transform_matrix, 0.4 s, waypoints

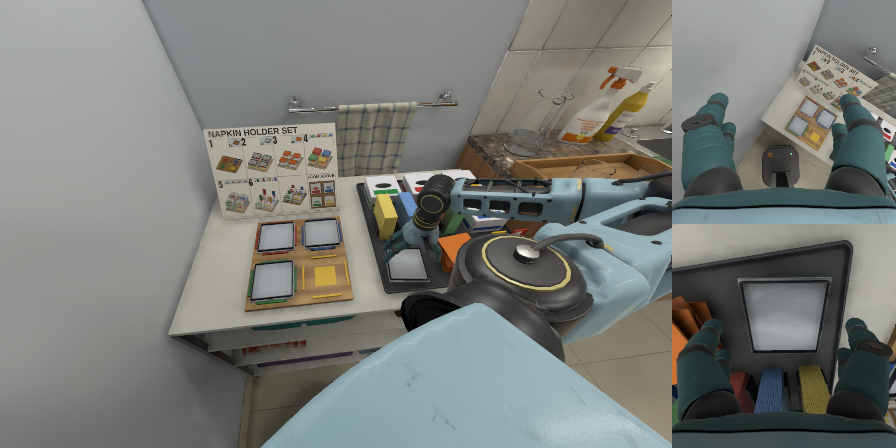R 238 -449 66, 0 0 -100, 67 74 0, 112, tips 19 -71 128, 19 71 129, -19 71 129, -19 -71 128. L 446 30 709, 64 -7 -77, -4 -100 6, 112, tips 19 66 131, 19 -66 131, -19 -66 131, -19 66 131. Base. Head -41 49. Camera 111 -54 601, 49 -43 -75, -66 -75 0
right matrix: -0.745 0.667 -0.002 0.238 0.667 0.745 -0.001 -0.449 0.001 -0.002 -1.000 0.066; gripper: 0.112; thumb: 0.019 -0.071 0.128; index: 0.019 0.071 0.129; middle: -0.019 0.071 0.129; ring: -0.019 -0.071 0.128
left matrix: 0.771 -0.036 0.636 0.446 0.009 -0.998 -0.067 0.030 0.637 0.057 -0.769 0.709; gripper: 0.112; thumb: 0.019 0.066 0.131; index: 0.019 -0.066 0.131; middle: -0.019 -0.066 0.131; ring: -0.019 0.066 0.131
base: 0.000 0.000 0.000
head: -0.721 0.850

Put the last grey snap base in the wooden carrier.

right matrix: -0.745 0.667 -0.001 0.238 0.667 0.745 -0.002 -0.449 0.000 -0.002 -1.000 0.022; thumb: 0.019 -0.070 0.128; index: 0.019 0.070 0.128; middle: -0.019 0.070 0.128
left matrix: 0.771 -0.036 0.636 0.445 0.009 -0.998 -0.067 0.030 0.637 0.057 -0.769 0.709
base: 0.000 0.000 0.001
